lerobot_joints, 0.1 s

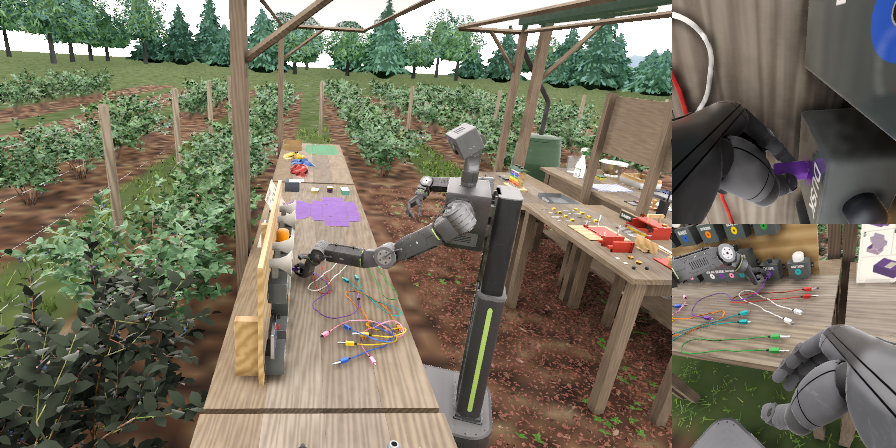R joints 102 118 -111 114 132 -72 -13, 266 -378 1022, -36 67 -66, 93 33 -17, 21, tips 12 23 105, 18 56 105, 3 57 105, -10 57 102, -23 58 92. L joints 47 1 -14 40 27 -50 156, 733 110 846, 86 -44 -25, 23 -10 97, 0, tips 7 -31 103, 13 -49 106, 5 -38 52, -8 -37 47, -18 -35 43. Torso joints 761. Base. Camera 108 1770 1739, 24 -90 -35, -96 -28 5
{"right_j1.pos": 102.4, "right_j2.pos": 118.1, "right_j3.pos": -111.1, "right_j4.pos": 114.3, "right_j5.pos": 131.7, "right_j6.pos": -71.5, "right_j7.pos": -13.0, "right_grip.pos": 26, "right_thumb_x.pos": 12.2, "right_thumb_y.pos": 22.5, "right_thumb_z.pos": 104.6, "right_index_x.pos": 17.6, "right_index_y.pos": 55.8, "right_index_z.pos": 105.1, "right_middle_x.pos": 3.4, "right_middle_y.pos": 56.5, "right_middle_z.pos": 104.8, "right_ring_x.pos": -10.4, "right_ring_y.pos": 56.8, "right_ring_z.pos": 102.3, "right_little_x.pos": -23.2, "right_little_y.pos": 58.1, "right_little_z.pos": 91.8, "left_j1.pos": 46.9, "left_j2.pos": 0.8, "left_j3.pos": -14.5, "left_j4.pos": 40.3, "left_j5.pos": 26.8, "left_j6.pos": -50.4, "left_j7.pos": 155.8, "left_grip.pos": 0, "left_thumb_x.pos": 7.2, "left_thumb_y.pos": -30.7, "left_thumb_z.pos": 103.2, "left_index_x.pos": 13.2, "left_index_y.pos": -48.8, "left_index_z.pos": 106.0, "left_middle_x.pos": 5.3, "left_middle_y.pos": -38.0, "left_middle_z.pos": 52.1, "left_ring_x.pos": -8.4, "left_ring_y.pos": -36.5, "left_ring_z.pos": 46.7, "left_little_x.pos": -18.4, "left_little_y.pos": -35.1, "left_little_z.pos": 43.1, "t1.pos": 760.7, "forward.pos": 0.0, "left.pos": 0.0, "turn_left.pos": 0.0}

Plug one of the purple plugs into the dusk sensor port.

{"right_j1.pos": 102.4, "right_j2.pos": 117.8, "right_j3.pos": -111.2, "right_j4.pos": 114.2, "right_j5.pos": 131.7, "right_j6.pos": -71.4, "right_j7.pos": -12.9, "right_grip.pos": 26, "right_thumb_x.pos": 12.2, "right_thumb_y.pos": 22.5, "right_thumb_z.pos": 104.6, "right_index_x.pos": 17.6, "right_index_y.pos": 56.2, "right_index_z.pos": 105.1, "right_middle_x.pos": 3.4, "right_middle_y.pos": 56.7, "right_middle_z.pos": 104.9, "right_ring_x.pos": -10.5, "right_ring_y.pos": 56.9, "right_ring_z.pos": 102.3, "right_little_x.pos": -23.1, "right_little_y.pos": 58.5, "right_little_z.pos": 91.8, "left_j1.pos": 48.9, "left_j2.pos": 0.3, "left_j3.pos": -14.3, "left_j4.pos": 36.4, "left_j5.pos": 27.2, "left_j6.pos": -48.5, "left_j7.pos": 154.6, "left_grip.pos": 0, "left_thumb_x.pos": 15.3, "left_thumb_y.pos": -56.7, "left_thumb_z.pos": 91.2, "left_index_x.pos": 19.2, "left_index_y.pos": -19.5, "left_index_z.pos": 89.9, "left_middle_x.pos": 5.3, "left_middle_y.pos": -38.0, "left_middle_z.pos": 52.1, "left_ring_x.pos": -8.5, "left_ring_y.pos": -36.3, "left_ring_z.pos": 46.8, "left_little_x.pos": -18.0, "left_little_y.pos": -34.8, "left_little_z.pos": 43.1, "t1.pos": 760.6, "forward.pos": 0.2, "left.pos": 0.2, "turn_left.pos": 0.0}
